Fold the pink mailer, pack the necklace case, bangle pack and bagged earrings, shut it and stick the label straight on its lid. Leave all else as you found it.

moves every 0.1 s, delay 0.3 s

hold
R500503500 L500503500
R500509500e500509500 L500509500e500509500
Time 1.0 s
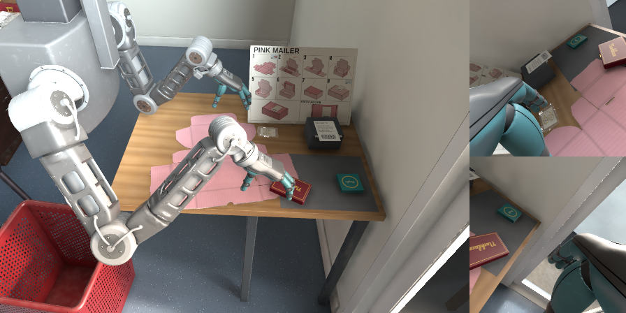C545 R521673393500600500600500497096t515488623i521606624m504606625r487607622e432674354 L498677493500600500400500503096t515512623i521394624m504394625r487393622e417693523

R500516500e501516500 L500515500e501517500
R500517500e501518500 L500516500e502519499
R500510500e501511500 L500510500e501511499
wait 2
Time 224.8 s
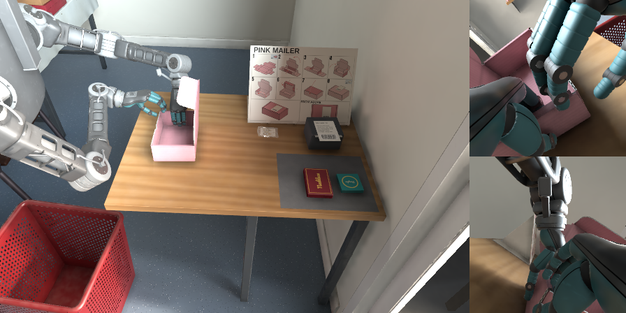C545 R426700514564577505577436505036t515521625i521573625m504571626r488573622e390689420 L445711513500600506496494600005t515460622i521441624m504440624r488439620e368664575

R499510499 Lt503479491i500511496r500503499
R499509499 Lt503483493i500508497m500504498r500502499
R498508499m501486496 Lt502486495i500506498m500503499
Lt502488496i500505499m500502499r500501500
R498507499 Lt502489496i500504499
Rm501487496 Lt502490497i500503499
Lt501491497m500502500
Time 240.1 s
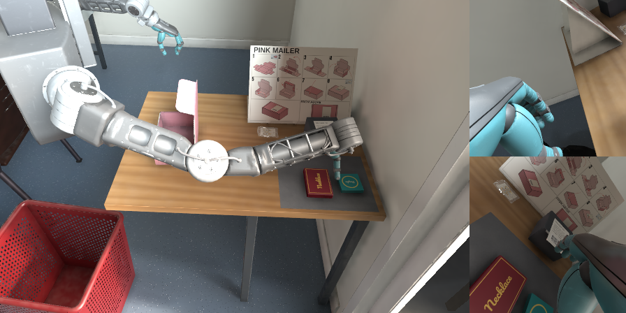C545 R578686434524597499504500600096t515469611i521625612m504626613r488626609e483645389 L433669578500600500404500473036t515478624i521428626m504428625r487428622e321626592

R498520504500499500500
R498527504
R499526502
R500517501
R500507499
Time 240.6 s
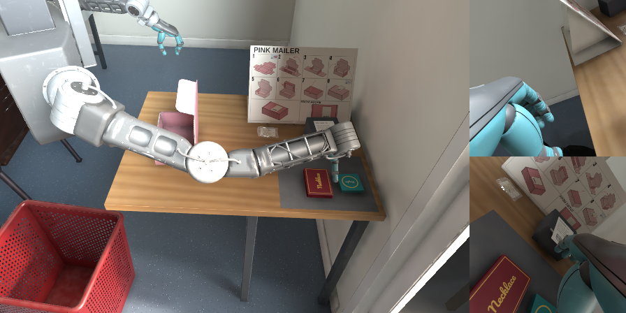C545 R578691435524597499503500600096t515469611i521625612m504626613r488626609e483646389 L433669578500600500404500473036t515478624i521428626m504428625r487428622e321626592

hold
hold
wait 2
R494509500
R488519500
R486526500
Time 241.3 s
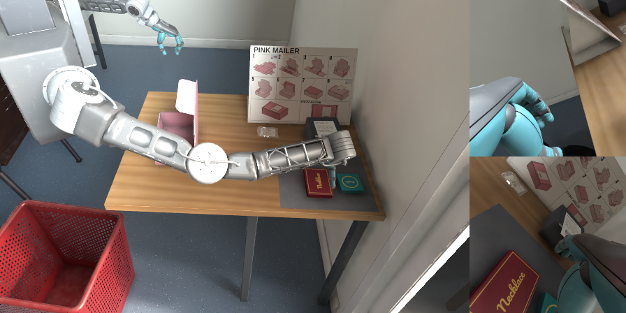C545 R577697435524597499503500600096t515469611i521625612m504626613r488626609e482649391 L433669578500600500404500473036t515478624i521428626m504428625r487428622e321626592

R488525501
R493523501
R497520500
R500517500
R500513500
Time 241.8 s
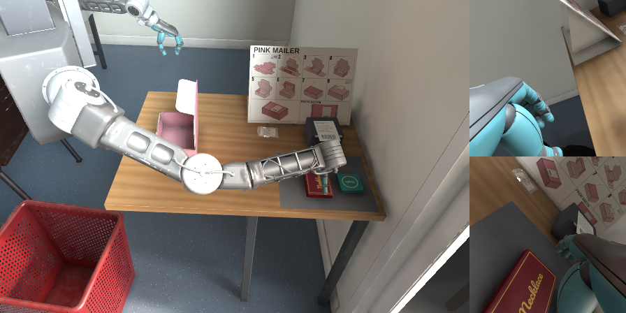C545 R572708435524597499503500600096t515469611i521625612m504626613r488626609e478656386 L433669578500600500404500473036t515478624i521428626m504428625r487428622e321626592

R500507500
hold
R500500500
hold
hold
